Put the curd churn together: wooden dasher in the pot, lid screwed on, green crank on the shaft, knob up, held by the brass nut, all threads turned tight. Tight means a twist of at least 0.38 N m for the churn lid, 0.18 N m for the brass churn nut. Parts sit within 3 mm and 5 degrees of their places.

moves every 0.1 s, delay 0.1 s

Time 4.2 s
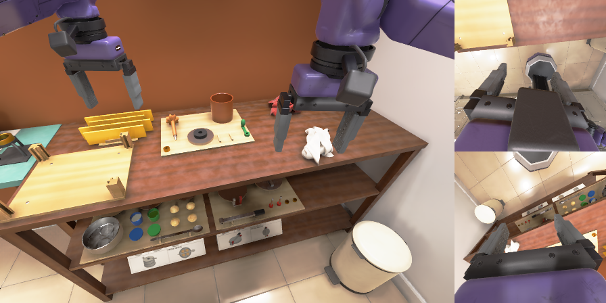C540 R534553316500600500400500504094e595520263 L436550350500600500600500497094e410520274

hold
B503500498
B512500492
B525500483
B537499474
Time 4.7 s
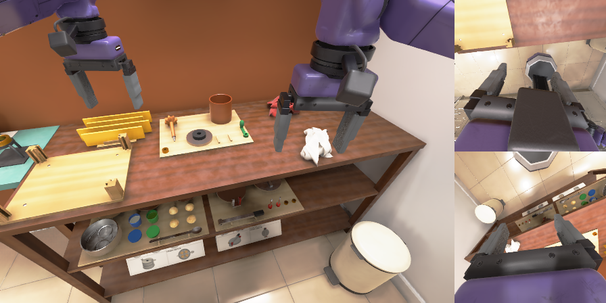C540 R534552316500600501400500504094e595520264 L436550350500600501600500497094e410520273

R502502505 L502503506 B548498466
L502502504 B558498460
B565497456
L501500501 B569497453
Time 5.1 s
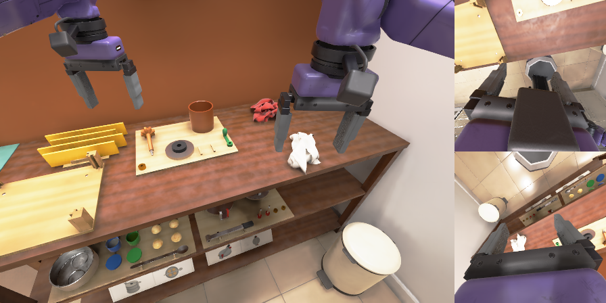C540 R534552316500600500400500504094e594520261 L436550350500600500600500497094e409520270

B571497451
B571497453
B568497453
B563497456
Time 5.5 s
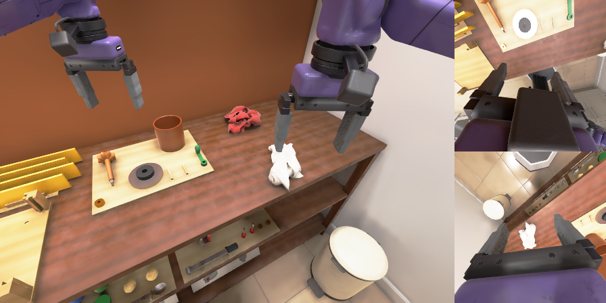C540 R534553316500600500400500504094e594520261 L436550350500600500600500497094e409520268

B555498463
B545498470
B533499478
B520499487
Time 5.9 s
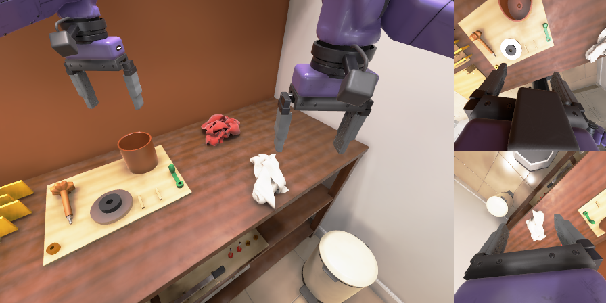C540 R534553316500600500400500504094e594520261 L436551350500600500600500497094e410519270

R499499497 L498498496 B508500496
L498498496
hold
hold
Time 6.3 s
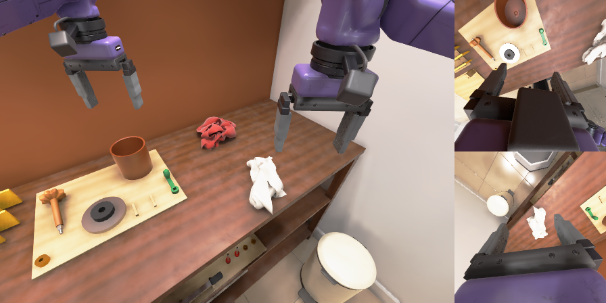C540 R534553316500600500400500504094e595520263 L436550350500600500600500497094e410520274

hold
hold
hold
hold
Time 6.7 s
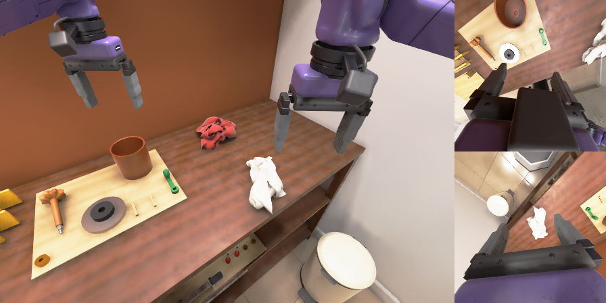C540 R534553316500600500400500504094e595520263 L435550350500600500600500497094e410520273

R496503504501504502500 L496505497501499500497
R492507511502509505495 L491512495501497501487
R485515522504517510500 L481523489502493502500
R477521531505524515492 L471533485504490502490
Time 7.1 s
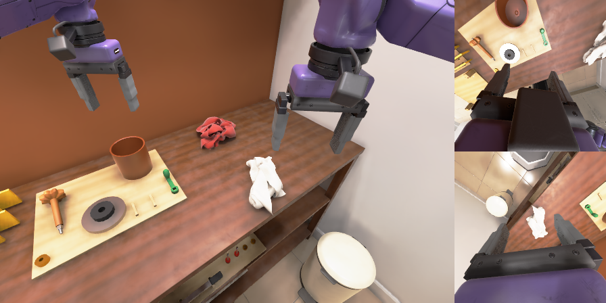C540 R532554318498600501400497508094e595521264 L434552349499600501600501498081e408520273

R472526539506530519500 L464541480505487503500
R468528544506534522495 L461546478506486503490e451519469
R466529546504535524500 L460549477505486503500e446531473
R466529547503535526497 L460550476505486503490e442545477
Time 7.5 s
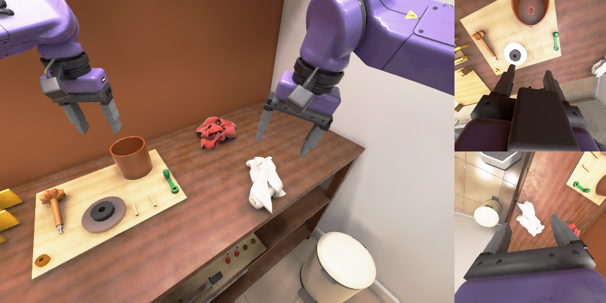C540 R524562329481598510410478537082e597526270 L423564343496600506599503512061e397522265

R466529547501535527500 L459550477506486503500e442557480
R466528547499534528496 L459549477506485502491e445567480
R467528547497533529500 L459549477507485502500e451574480
R467528547496532530497 L459549476506485502500e458580478
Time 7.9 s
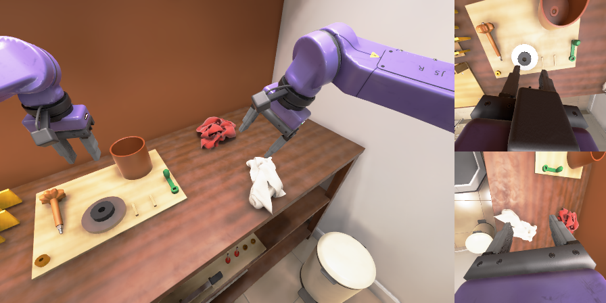C540 R514571344461589522438457566075e599535278 L411580336492599511596505527042e379538258

R467528547494531532500 L459549476506485502500e467581476
R468527547493530532500 L458550476506485502500
R468527546491528533500 L457549477507485502500
R468526546490526534500 L457549477507485502497
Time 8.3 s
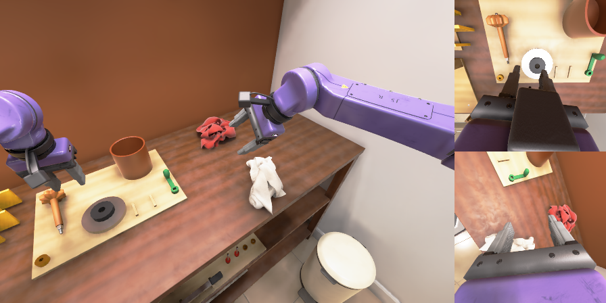C540 R504579358443576532479449583072e598544284 L398595329489598517591503542042e367563250

R468526546488524535500 L459548477507486502500e498567462
R469527546487523536500 L462546478506487502500
R469527546486521536500 L468538481505489502500
R470526546485520536500 L476528486503492501500
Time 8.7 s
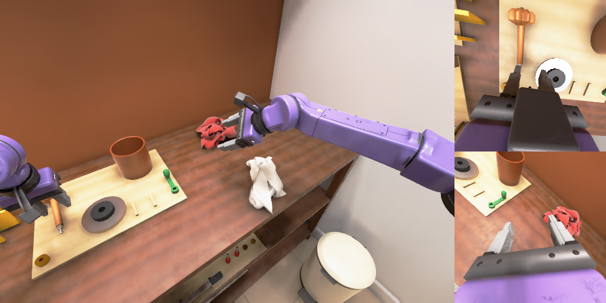C540 R494587372428557540518460590072e595555292 L386610322484596523583501555039e365585238

R470525544484517536500 L485516491
R473524542485515534500
R479521535487511529500 L497503499500499500500
R485516526490508522500
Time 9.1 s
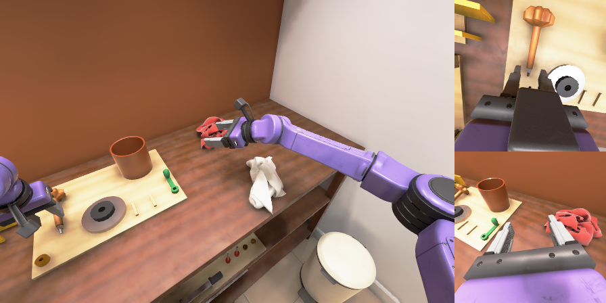C540 R484595385419536546544487589072e588571298 L381615319483596524580500560039e367593232

R491509516494505514500 L500500500
hold
hold
hold
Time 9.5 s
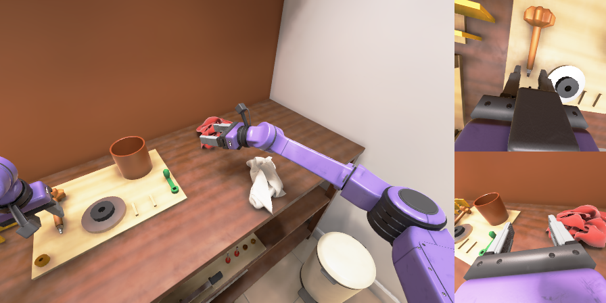C540 R481598391416526548550500587072e582582300 L381615319483596524580500560039e367594232

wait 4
R499499500
hold
hold
hold
L500504501
L499510502
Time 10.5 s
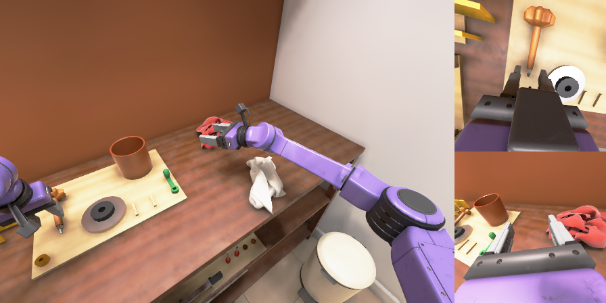C540 R481598391416526548550500587072e582582300 L381615319483596524580500560039e367593232

L497519504
L496525506
L495527506500499501500
L496525506
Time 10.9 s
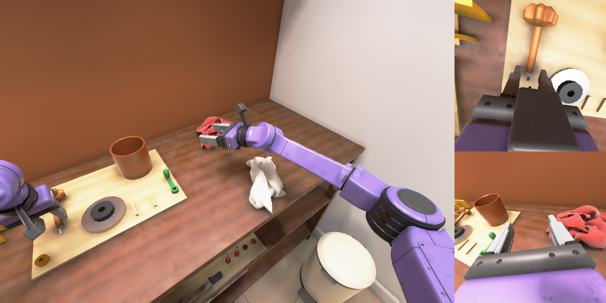C540 R481597391416526548550500587072e582582300 L380621321483596524580500560039e367595231

L497519504e503509500
L498513503e502507499
hold
hold
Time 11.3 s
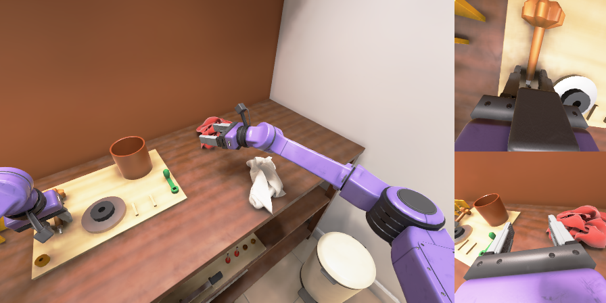C540 R481598391416526548550500586072e582582300 L379627322482595523579500561039e367597231

hold
L500501500500500500461
hold
hold
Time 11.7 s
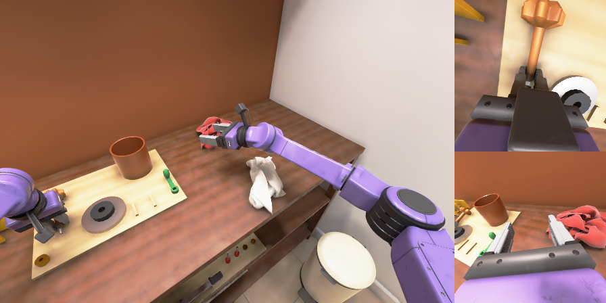C540 R481598391416526548550500586072e582582300 L379627322482595524580500561016e368597231

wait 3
L500494500
L500487500500500499500
L502475504501498496500
L506466508503496492500
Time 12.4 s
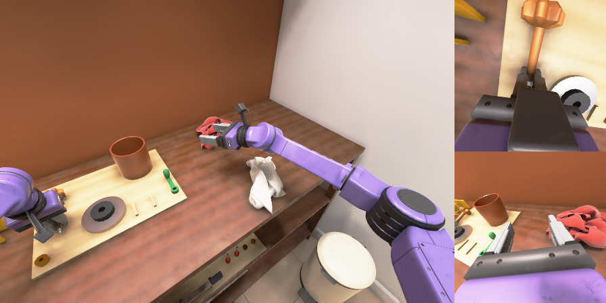C540 R481598391416526548550500587072e582582300 L379626322482595524579500561016e367597231

L512461516505492485500
L516461522506488478500
L520462528507485473500
L521463531507483469500
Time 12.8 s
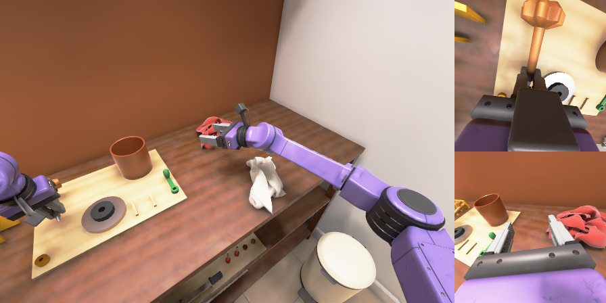C540 R481598391416526548550500586072e582582300 L382616326492596526575488566016e366591235

L523463532506483468500
L523463533504483466500
L523462533503483466500
L523462533501483465500
